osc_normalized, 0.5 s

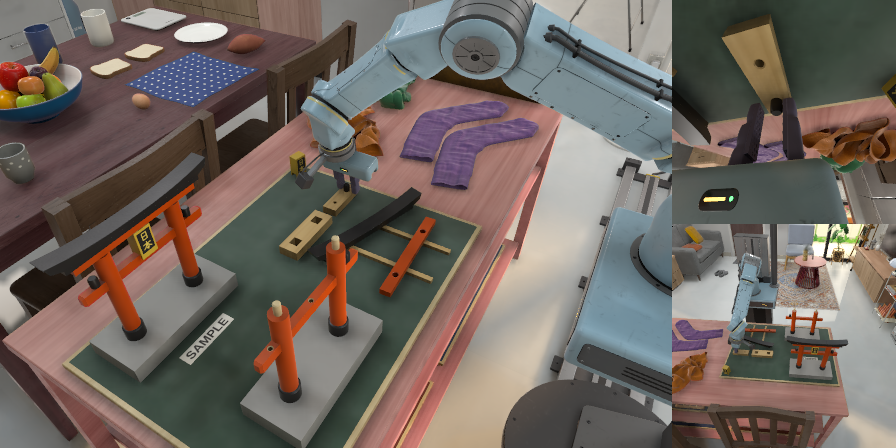R 668 43 44, 0 -20 -98, 100 -1 0, 24. Base. Camera 232 748 660, 41 -63 -66, -85 -52 -3

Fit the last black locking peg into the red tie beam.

[-0.002, 0.001, -0.005, 0.000, 0.000, 0.000, 1.00, 0.000, 0.000, 0.000]
